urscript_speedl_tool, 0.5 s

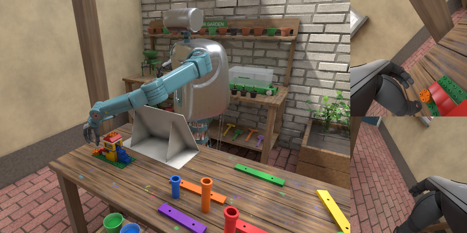R -81 437 1899, -1 100 0, -100 -1 5, 96, tips 15 -12 123, 21 106 124, 4 106 125. L -429 568 1009, -1 100 -2, 83 0 -56, 39, tips 15 -20 124, 24 -74 126, 7 -74 125. Base. Camera 654, -1 40 92, 100 2 0

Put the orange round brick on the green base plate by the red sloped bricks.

speedl(in_tool([0.000, 0.000, 0.000, 0.00, 0.00, 0.00]), a=5) # right
rq_move(0) # right
set_thumb([0.000, 0.000, 0.000]) # right
set_index([0.000, 0.000, 0.000]) # right
set_middle([0.000, 0.000, 0.000]) # right
speedl(in_tool([-0.036, 0.154, -0.145, 0.01, 0.00, 0.21]), a=5) # left
rq_move(57) # left
set_thumb([-0.001, 0.039, 0.000]) # left
set_index([0.000, -0.040, 0.000]) # left
set_middle([0.000, -0.038, 0.000]) # left
set_base([0.000, 0.000, 0.000])
